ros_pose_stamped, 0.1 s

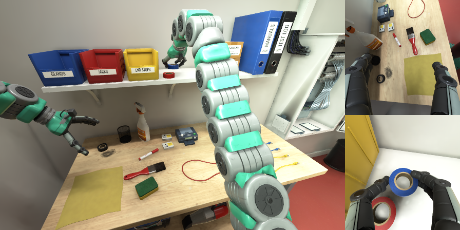R 822 -93 512, 76 12 -64, 26 -96 13, 48, tips 0 -34 145, 12 25 145, -12 37 147. L 524 286 283, 27 -55 -79, -95 -4 -30, 126, tips 0 75 145, 12 -74 147, -12 -74 147. Camera 40 -9 637, 87 -9 -49, -10 -99 0
right_pose: {position: {x: 0.8225, y: -0.0930, z: 0.5121}, orientation: {x: 0.895, y: 0.145, z: 0.422, w: 0.003}}
right_gripper: {position: 0.0481}
right_thumb: {thumb_x: 0.0000, thumb_y: -0.0341, thumb_z: 0.1452}
right_index: {index_x: 0.0115, index_y: 0.0248, index_z: 0.1452}
right_middle: {middle_x: -0.0115, middle_y: 0.0372, middle_z: 0.1468}
left_pose: {position: {x: 0.5238, y: 0.2856, z: 0.2830}, orientation: {x: 0.650, y: -0.686, z: 0.311, w: 0.097}}
left_gripper: {position: 0.1261}
left_thumb: {thumb_x: 0.0000, thumb_y: 0.0751, thumb_z: 0.1454}
left_index: {index_x: 0.0115, index_y: -0.0741, index_z: 0.1465}
left_middle: {middle_x: -0.0115, middle_y: -0.0741, middle_z: 0.1465}

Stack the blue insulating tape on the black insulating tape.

right_pose: {position: {x: 0.8128, y: -0.0944, z: 0.5145}, orientation: {x: 0.895, y: 0.144, z: 0.422, w: 0.003}}
right_gripper: {position: 0.0331}
right_thumb: {thumb_x: 0.0000, thumb_y: -0.0249, thumb_z: 0.1441}
right_index: {index_x: 0.0115, index_y: 0.0240, index_z: 0.1451}
right_middle: {middle_x: -0.0115, middle_y: 0.0225, middle_z: 0.1447}
left_pose: {position: {x: 0.5239, y: 0.2852, z: 0.2830}, orientation: {x: 0.650, y: -0.687, z: 0.311, w: 0.097}}
